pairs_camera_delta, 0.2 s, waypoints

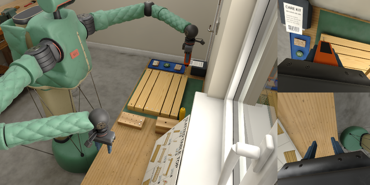R -165 269 1049, 0 77 64, -95 -19 24, 48. L 347 -237 1563, 2 77 64, -32 61 -73, 42. Base. Camera 1009, 0 -77 -64

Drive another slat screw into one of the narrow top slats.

R: position x=+0 y=+0 z=+0 | L: position x=-1 y=+8 z=+8 rotation rx=-0.2 ry=+0.1 rz=+0.3 grip=-10 | base forward=+0 left=+0 turn_left=+0.0
